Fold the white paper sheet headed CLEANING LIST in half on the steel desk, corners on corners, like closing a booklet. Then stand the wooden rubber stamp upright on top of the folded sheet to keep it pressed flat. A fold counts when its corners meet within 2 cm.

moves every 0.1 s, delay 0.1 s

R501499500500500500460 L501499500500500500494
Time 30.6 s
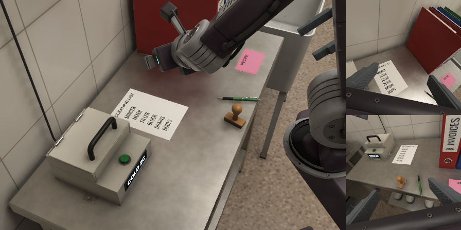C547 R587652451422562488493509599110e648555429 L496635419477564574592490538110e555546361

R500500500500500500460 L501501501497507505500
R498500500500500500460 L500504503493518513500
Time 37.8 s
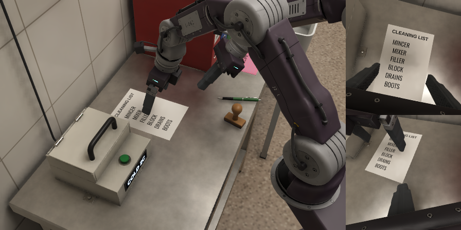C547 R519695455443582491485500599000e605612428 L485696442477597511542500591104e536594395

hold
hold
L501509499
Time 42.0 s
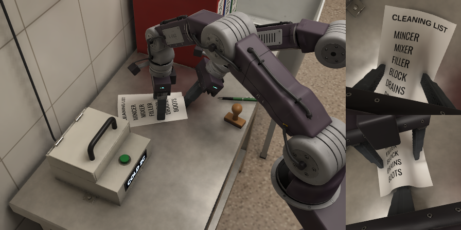C547 R506712453443582491485500599000e597635428 L487714450495600499484500599081e528615408

L501501500500500500497
hold
hold
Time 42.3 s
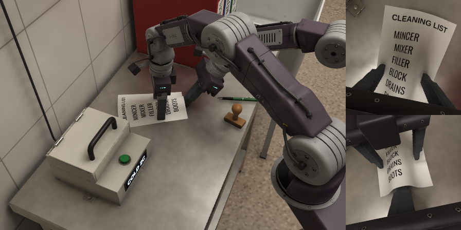C547 R506712453443582491485500599000e597635428 L487714450495600499484500599081e528616408

hold
L502501499500500500526
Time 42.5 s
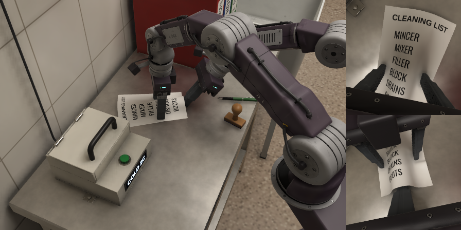C547 R506712453443582491485500599000e597635428 L487714450495600499484500599078e528616408

hold
hold
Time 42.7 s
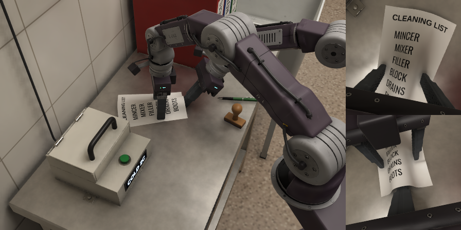C547 R506712453443582491485500599000e597635428 L487714450495600499484500599081e528616408

hold
L501499499
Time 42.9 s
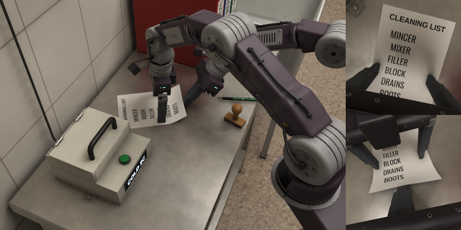C547 R506712453443582491485500599000e597635428 L487714450495600499484500599104e528616408

L500492499
L498484499
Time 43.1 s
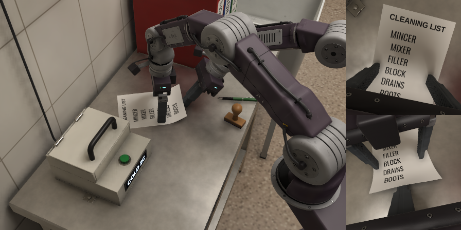C547 R506712453443582491485500599000e597635428 L487714450495600499484500599104e528616408

L491480498500500502500
L482482496500500505500
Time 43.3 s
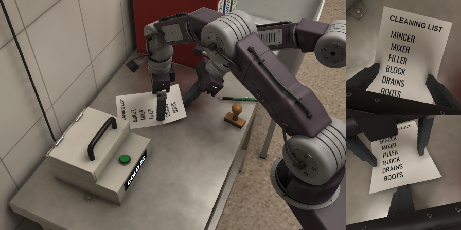C547 R506712453443582491485500599000e597634428 L486710450495600499484500599104e528614407

L470491494499500508500
L459498493498500510500
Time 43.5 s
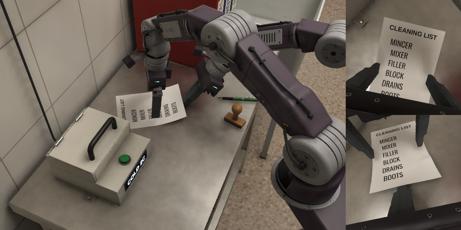C547 R506712453443582491485500599000e597634428 L481707449491600499484500599104e527613406

L453502492498500511500
L454502492498500511500
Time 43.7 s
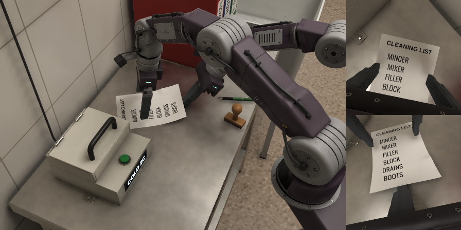C547 R506712453443582491485500599000e597634428 L472707448484599497484500599104e525616406

L460502492499500511500
L469503494499500509500
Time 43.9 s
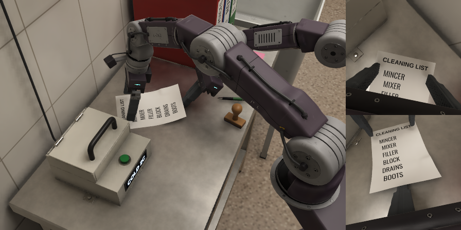C547 R506712453443582491485500599000e597634428 L462708446477597496484500599104e522621406

L480506496499500506500
L490509498
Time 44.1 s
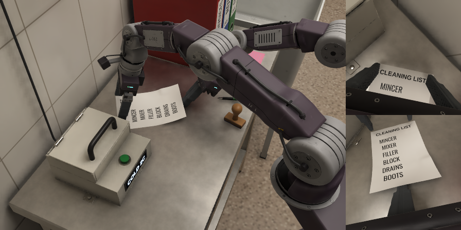C547 R506712453443582491485500599000e597634428 L456709445472596495484500599104e520624406

L496510499
L499509499
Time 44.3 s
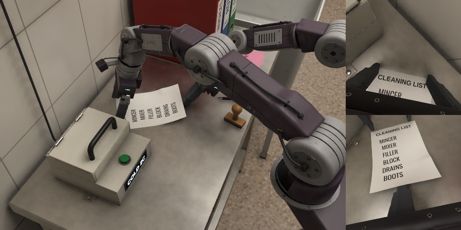C547 R506712453443582491485500599000e597634428 L454711445471595495484500599104e520628406

L501506499
hold
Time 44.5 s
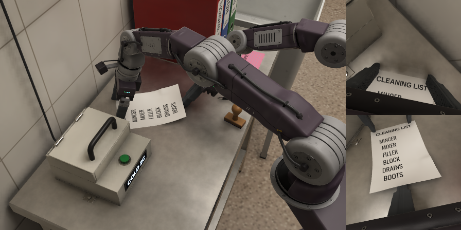C547 R506712453443582491485500599000e597634428 L454713445470595495484500599104e519629406

hold
hold
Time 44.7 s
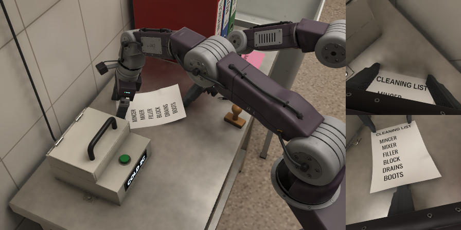C547 R506712453443582491485500599000e597634428 L454713445470595495484500599104e519629406

R501494499 L506500500
R501488499 L510500501500500499500
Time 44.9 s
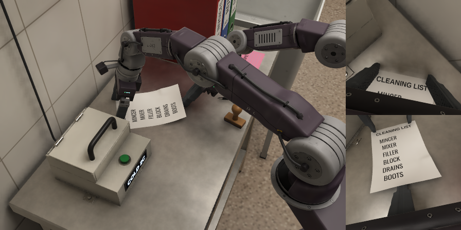C547 R506712453443582491485500599000e597634428 L454713445470595495484500599104e519629406

R501484499 L513500501501500498500
R501482500 L514501501501500498500
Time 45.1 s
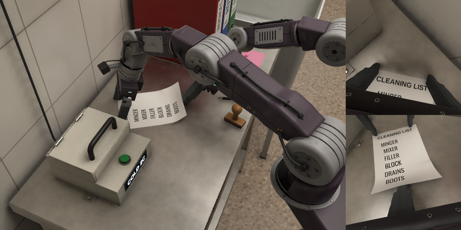C547 R506709453443582491485500599000e597633428 L456713445471595495484500599104e520628407

R501480499 L516501501501500497500
R500478499 L519501502500500496500
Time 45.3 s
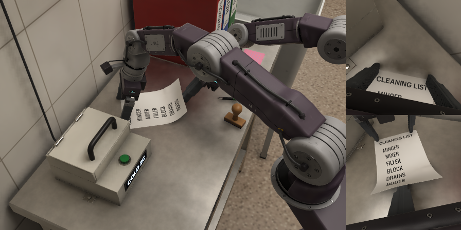C547 R506705453443582491485500599000e597631428 L458713446472596496484500599104e521626407

R500480499 L521501503501500496500
R500481499 L524501503501500496500
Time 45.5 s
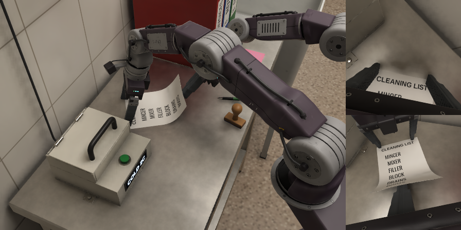C547 R505701453443582491485500599000e597629427 L462713446475597496484500599104e521624407

R500483499500500501500 L527501503501500495500
R500485499 L530501504501500494500
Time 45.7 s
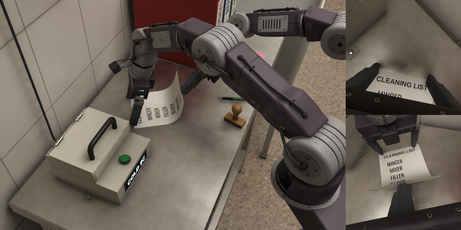C547 R505697453443582491485500599000e598627427 L467713447477597496485500599104e523622407

R500489499 L532501504501500494500
R500493499 L533501504501500494500
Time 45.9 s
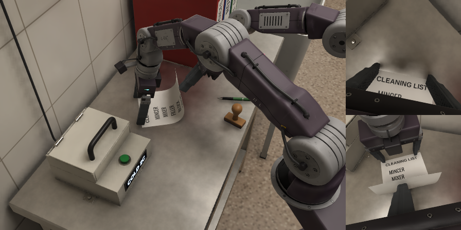C547 R505695453442581491485500599000e598626427 L473713448481598497485500599104e525619407

R499497499 L532501504501500493500
R499501499500500501500 L532501504501500493500
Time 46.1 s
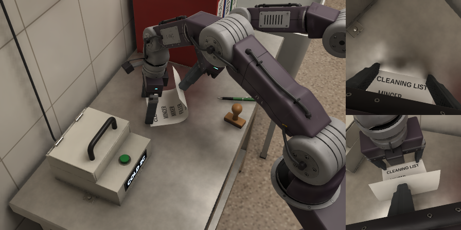C547 R505694453442581491485500599000e598626427 L478713449484599497485500599104e527617408

R500507499 L530501504501500494500
R501513499500500502500 L527501503501500495500
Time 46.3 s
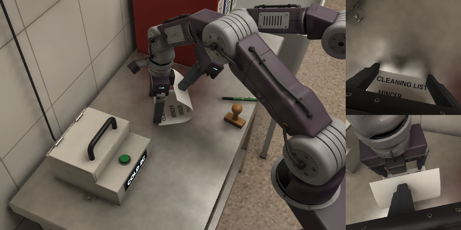C547 R504694453442581491485500599000e598626427 L485714450489599498485500599104e528615408

R500518500500500503500 L522501503501500496500
R500521500500500503500 L516501502501500497500
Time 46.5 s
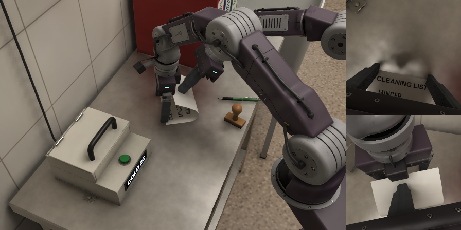C547 R504698452441580491485500599000e598627427 L490714451492600499485500599104e530613408

R501523500499500503500 L510501501
R501522499 L506501500
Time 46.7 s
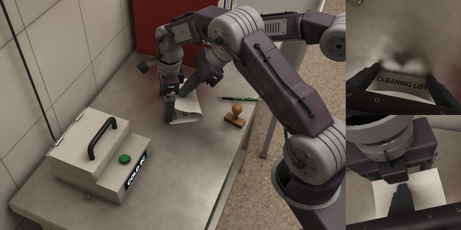C547 R504703453439579491485500599000e597629427 L493714451494600499485500599104e531612409

R501519499500500502500 L504501500500500499500
R501515499500500502500
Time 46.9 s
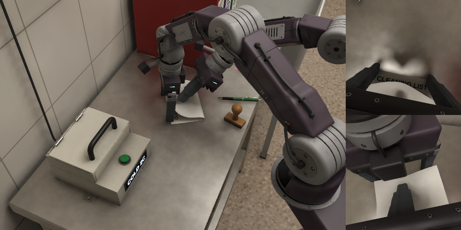C547 R504707453438578490485500599000e597631428 L493714451494600499485500599104e531612409

R502509500500500502500
hold
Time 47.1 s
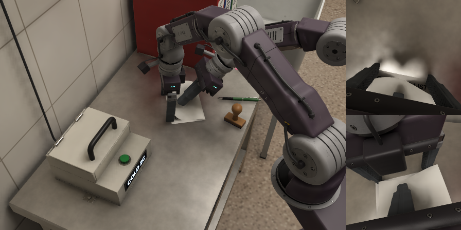C547 R504710453437577490485500599000e597633428 L494714451495600499485500599104e531612409

hold
hold
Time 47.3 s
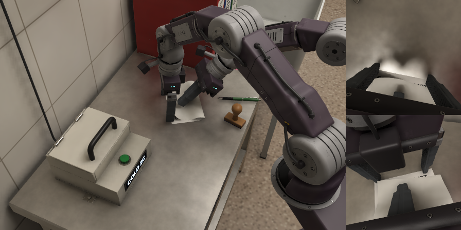C547 R504711453437577490485500599000e597633429 L494714451495600499485500599104e531612409

hold
R502500498500498500500
R502501497500497500500
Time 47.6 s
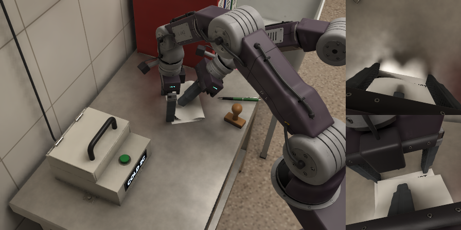C547 R504711453437577490484500599000e597633429 L494714451495600499485500599104e531612409

R503501496500495500500
R504499496500493500500
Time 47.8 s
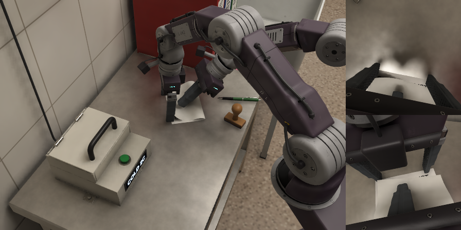C547 R504711452437577488482500598000e597634429 L494714451495600499485500599104e531612409

R504499496500493500500
R504500497500495500500
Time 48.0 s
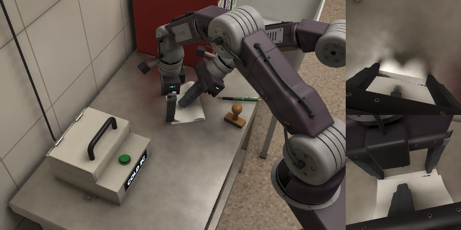C547 R505711451438577485476500597000e597635429 L494714451495600499485500599104e531612409

R503500498
R502499499500499500500
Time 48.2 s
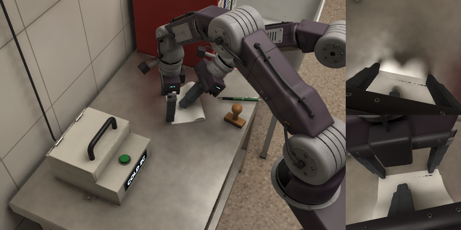C547 R505711451439577483473500596000e597636430 L494714451495600499485500599104e531612409

hold
hold
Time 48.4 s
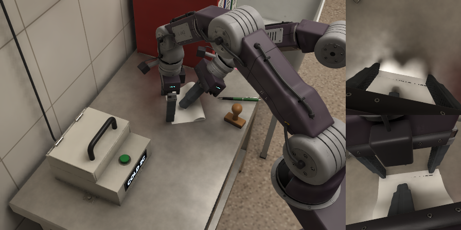C547 R505711451439577483473500596000e597636430 L494714451495600499485500599104e531612409

R501499499
L502497500
L503491500501500499500
R500499499 L504488500501499495500
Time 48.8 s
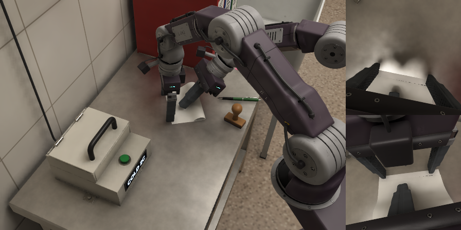C547 R505711451439577483473500596000e597636430 L494714451495600499485500599104e531612409

R497499498 L507490499501499490500
R495499498 L508495500502500487500
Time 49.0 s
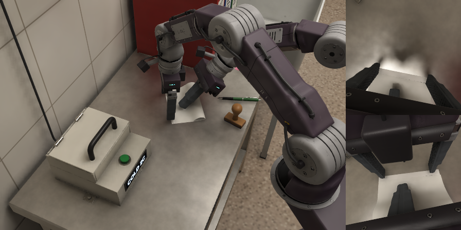C547 R505711451439577483473500596000e597637430 L494711451498600500484500599104e531611408

R493500498 L508499501503501486500
R495500498 L507501501502500488500
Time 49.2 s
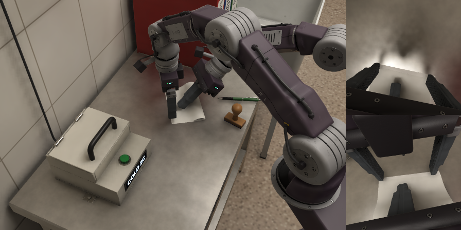C547 R503711450439577483473500596000e597639430 L496710451507600501484500599104e529613407

L505504500
L503507499
